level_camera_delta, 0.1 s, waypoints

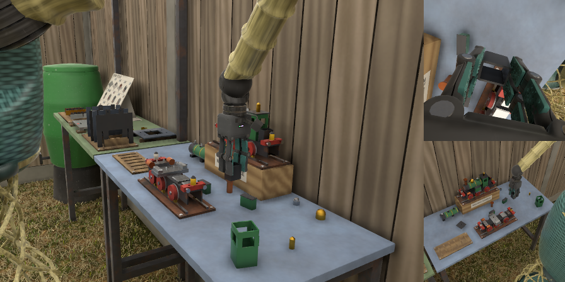R 65 331 983, 1 100 0, -80 0 -60, 39. Base. Camera 484, 0 26 97, 100 -2 0

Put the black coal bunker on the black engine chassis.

R450488520500507500490
